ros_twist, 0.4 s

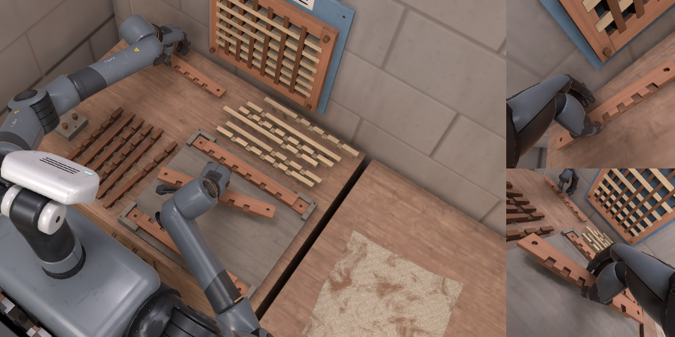R 456 20 946, 6 1 -100, 96 27 6, 28, tips 16 25 123, 26 69 125, 6 69 124, -13 42 57. L 746 379 914, 6 0 -100, -100 1 -6, 41, tips 17 -18 123, 26 -75 125, 6 -75 124, -13 -41 67. Base. Camera -75 -387 2264, 43 24 -87, 59 -81 7

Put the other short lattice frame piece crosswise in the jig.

right_twist: {linear: {x: -0.018, y: 0.066, z: 0.000}, angular: {x: -0.01, y: -0.01, z: 0.73}}
right_gripper: {position: 0.013}
right_thumb: {thumb_x: 0.000, thumb_y: 0.000, thumb_z: 0.000}
right_index: {index_x: 0.000, index_y: 0.000, index_z: 0.000}
right_middle: {middle_x: 0.000, middle_y: 0.000, middle_z: 0.000}
right_ring: {ring_x: 0.000, ring_y: 0.000, ring_z: 0.000}
left_twist: {linear: {x: 0.000, y: 0.000, z: 0.000}, angular: {x: 0.00, y: 0.00, z: 0.00}}
left_gripper: {position: 0.040}
left_thumb: {thumb_x: 0.000, thumb_y: 0.000, thumb_z: 0.000}
left_index: {index_x: 0.000, index_y: 0.000, index_z: 0.000}
left_middle: {middle_x: 0.000, middle_y: 0.000, middle_z: 0.000}
left_ring: {ring_x: 0.000, ring_y: 0.000, ring_z: 0.000}
cmd_vel: {linear: {x: 0.000, y: 0.000}, angular: {z: 0.000}}
